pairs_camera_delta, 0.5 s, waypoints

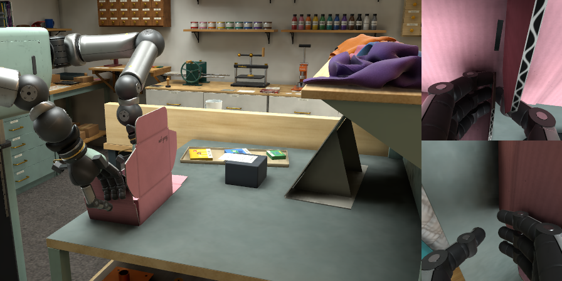R -240 141 1027, 39 75 54, 25 -65 72, 16, tips 0 -17 145, 23 16 147, 0 16 146, -23 16 146. L -159 137 1312, 36 93 11, 28 -22 93, 0, tips 0 10 145, 23 -5 142, 0 -6 146, -23 -7 146. Base. Camera 1352, 0 -96 -26

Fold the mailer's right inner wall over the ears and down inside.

R: position x=+16 y=-20 z=+46 rotation rx=+10.0 ry=+0.3 rz=-2.6 grip=+1 thumb thumb_x=+0 thumb_y=+0 thumb_z=+0 index index_x=+0 index_y=+0 index_z=+0 middle middle_x=+0 middle_y=+0 middle_z=+0 ring ring_x=+0 ring_y=+0 ring_z=+0 | L: position x=+1 y=+10 z=+6 rotation rx=+0.5 ry=+0.5 rz=-0.7 thumb thumb_x=+0 thumb_y=-13 thumb_z=-6 index index_x=+0 index_y=+4 index_z=+1 middle middle_x=+0 middle_y=+5 middle_z=-2 ring ring_x=+0 ring_y=+6 ring_z=-3 | base forward=+0 left=+0 turn_left=+0.0
